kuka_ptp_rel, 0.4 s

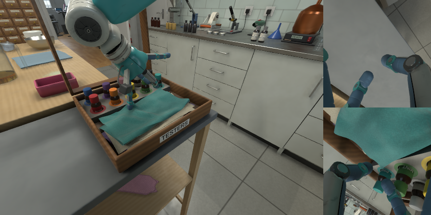R joints 89 25 -104 76 77 -93 58, 513 -202 944, 14 -61 -78, 97 23 0, 21, tips 0 -17 123, 95 0 110, 0 17 123, -95 0 110. L joints 102 67 -100 136 -85 66 -78, 314 209 1039, 0 0 -100, -96 -28 0, 20, tips 0 17 123, 90 0 114, 0 -16 123, -96 0 108. Torso joints 523. Base. Head -29 35. Camera 153 -42 1133, 72 -39 -58, -48 -88 0

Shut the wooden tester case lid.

R: PTP_REL {A1 -0.16, A2 -1.10, A3 0.01, A4 -2.21, A5 -0.25, A6 0.05, A7 -0.87}
R: GRIP(20.9)
L: GRIP(19.2)
